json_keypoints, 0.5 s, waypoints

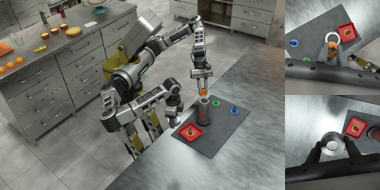R 409 -231 231, 0 0 -100, -21 98 0, 58. L 448 45 214, 29 -41 -87, -82 -58 0, 21. Base. Camera 825 -1008 1157, -45 61 -65, 85 51 -12
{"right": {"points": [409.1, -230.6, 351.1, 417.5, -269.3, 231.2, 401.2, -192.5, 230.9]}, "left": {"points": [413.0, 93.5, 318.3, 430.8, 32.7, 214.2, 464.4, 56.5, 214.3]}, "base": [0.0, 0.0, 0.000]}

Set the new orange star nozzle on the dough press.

{"right": {"points": [409.1, -230.7, 351.2, 416.5, -264.5, 231.3, 402.3, -197.4, 231.1]}, "left": {"points": [430.6, 67.7, 299.9, 450.3, 8.1, 196.0, 480.5, 29.5, 196.0]}, "base": [-0.1, 0.0, 0.000]}
